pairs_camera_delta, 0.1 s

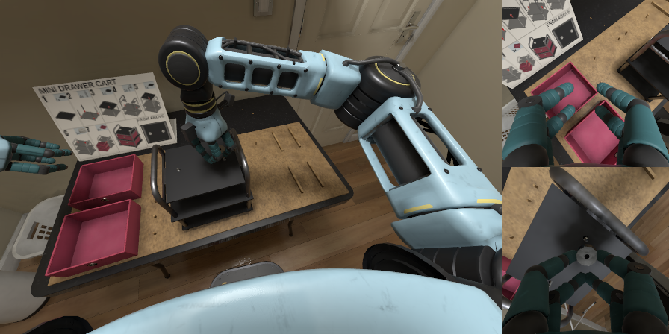R -94 -34 429, 0 58 82, 82 46 -33, 21, tips 19 -17 131, 19 20 131, -19 5 130, -19 -5 130. L -480 -25 411, 23 4 97, 91 33 -23, 30, tips 19 22 131, 19 -24 131, -19 -23 131, -19 22 131. Base. Camera 600, 0 -58 -82

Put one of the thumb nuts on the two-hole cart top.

R: position x=+0 y=+9 z=+13 rotation rx=+0.0 ry=-0.1 rz=+0.1 grip=-14 thumb thumb_x=+0 thumb_y=+12 thumb_z=-4 index index_x=+0 index_y=-20 index_z=-8 middle middle_x=+0 middle_y=-17 middle_z=-9 ring ring_x=+0 ring_y=+17 ring_z=-9 | L: position x=+0 y=+0 z=+0 grip=-1 thumb thumb_x=+0 thumb_y=+0 thumb_z=+0 index index_x=+0 index_y=+0 index_z=+0 middle middle_x=+0 middle_y=-1 middle_z=+0 ring ring_x=+0 ring_y=+0 ring_z=+0 | base forward=+0 left=+0 turn_left=+0.0
